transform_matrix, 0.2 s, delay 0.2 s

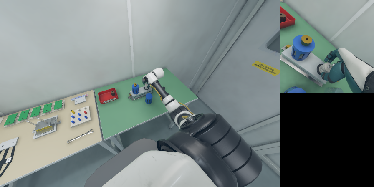R 522 -432 96, 1 0 -100, 100 -9 1, 37, tips 15 21 124, 24 73 125, 6 73 125, -10 39 63, -22 40 56. Base. Head -34 50. Camera 55 -49 701, 53 -36 -77, -56 -83 0
matrix: 0.086 0.996 0.006 0.522 0.996 -0.086 -0.001 -0.432 -0.001 0.006 -1.000 0.096; gripper: 0.037; thumb: 0.015 0.021 0.124; index: 0.024 0.073 0.125; middle: 0.006 0.073 0.125; ring: -0.010 0.039 0.063; little: -0.022 0.040 0.056
base: 0.000 0.000 0.000
head: -0.597 0.874

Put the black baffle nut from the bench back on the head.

matrix: 0.086 0.996 0.006 0.522 0.996 -0.086 -0.002 -0.433 -0.001 0.006 -1.000 0.116; ring: -0.010 0.040 0.066; little: -0.022 0.040 0.059
